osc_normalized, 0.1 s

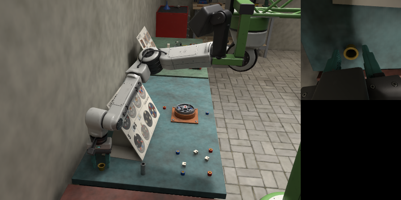R 865 184 29, 0 0 -100, -99 -16 0, 46. Base. Camera 543 1056 799, 12 -88 -46, -99 -14 1

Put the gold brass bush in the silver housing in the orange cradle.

[0.001, 0.002, -0.002, 0.000, 0.000, 0.000, 0.87, 0.000, 0.000, 0.000]
